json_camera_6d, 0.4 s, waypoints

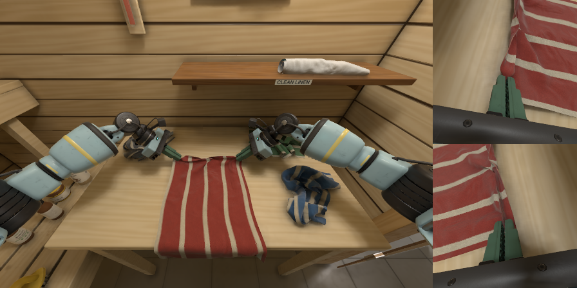R 93 53 575, -67 55 49, 0 -67 74, 3. L -155 51 575, 67 55 49, -1 67 -74, 2. Base. Head 0 42. Camera 1263, 0 -74 -67
{"right": {"position": [0.093, 0.053, 0.575], "rotation": [-0.738, -0.503, -0.449, 0.003, -0.668, 0.744], "gripper": 0.003}, "left": {"position": [-0.155, 0.051, 0.575], "rotation": [0.740, -0.496, -0.454, -0.007, 0.670, -0.742], "gripper": 0.002}, "base": [0.000, 0.000, 0.000], "head": [-0.002, 0.732]}

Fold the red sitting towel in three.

{"right": {"position": [0.095, 0.048, 0.594], "rotation": [-0.738, -0.503, -0.449, 0.011, -0.675, 0.738], "gripper": 0.000}, "left": {"position": [-0.156, 0.047, 0.595], "rotation": [0.740, -0.494, -0.457, -0.003, 0.676, -0.737], "gripper": 0.001}, "base": [0.000, 0.000, 0.000], "head": [-0.004, 0.732]}
